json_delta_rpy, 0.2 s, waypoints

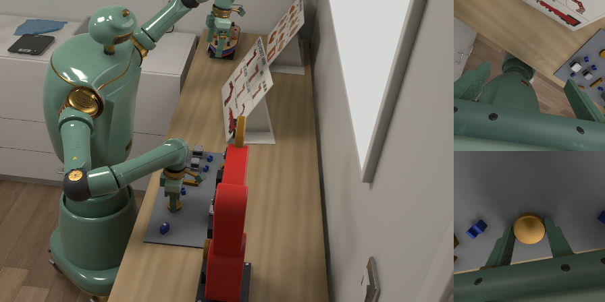R 452 -347 24, -1 0 -100, 14 -99 0, 44. L 440 176 342, -14 -2 -99, 48 -88 -5, 110. Base. Camera 808 -1513 1128, -14 80 -59, 97 21 6

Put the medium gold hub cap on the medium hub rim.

{"right": {"position": {"x": 3.5, "y": -12.3, "z": 42.3}, "rotation": {"roll": 0.9, "pitch": -7.7, "yaw": -0.1}, "grip": 0.32}, "left": {"position": {"x": 0.1, "y": -0.1, "z": -0.1}, "rotation": {"roll": 0.0, "pitch": -0.2, "yaw": -0.2}}, "base": {"forward": 0.1, "left": 0.0, "turn_left": 0.0}}
